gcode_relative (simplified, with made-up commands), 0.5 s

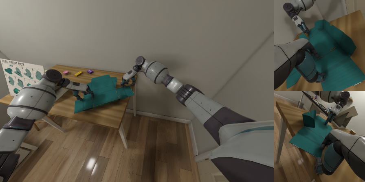R 809 -209 2, 0 14 -99, 2 99 14, 20, tips 24 30 133, 25 86 135, 8 54 93. L 801 146 21, 2 0 -100, 4 100 0, 44, tips 20 -14 153, 21 -103 154, 8 -54 93. Base. Head -24 46. Camera 201 -34 586, 64 -28 -72, -40 -91 0

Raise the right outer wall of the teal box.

T1 G91 G1 X0.9 Y11.9 Z-2.8
T1 M100 (thumb) -0.1 -0.2 1.2
T2 M100 (thumb) -0.2 1.1 -0.2
T2 M100 (index) 0.6 -1.2 0.5
M100 (base) 0.0 -0.1 0.0
